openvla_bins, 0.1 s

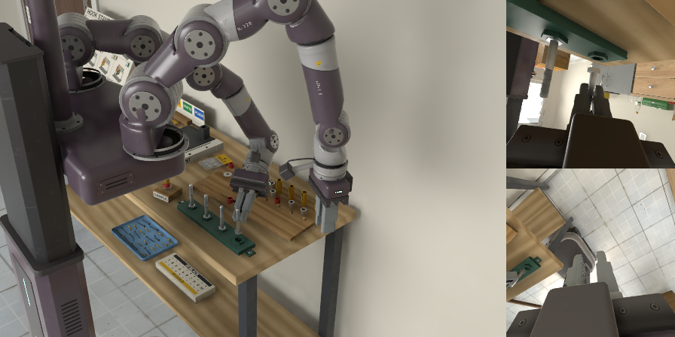R 151 113 1306, -1 86 52, 29 50 -82, 20. L -34 122 1586, -29 86 -42, 95 18 -27, 9. Base. Camera 1749, 0 -86 -52

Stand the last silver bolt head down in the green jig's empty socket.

128 128 128 128 128 128 54 128 130 128 128 129 128 0 128 128 128
